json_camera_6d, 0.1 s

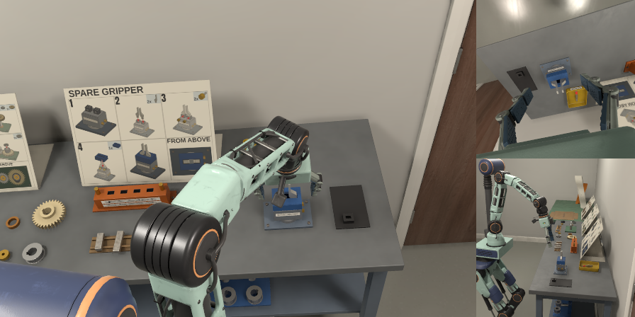R 116 78 1157, 10 41 91, -99 8 8, 110. Camera 2002, -10 -65 -75
{"arm": {"position": [0.116, 0.078, 1.157], "rotation": [0.037, 0.910, -0.413, -0.994, 0.076, 0.078], "gripper": 0.110}}

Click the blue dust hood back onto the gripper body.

{"done": true}
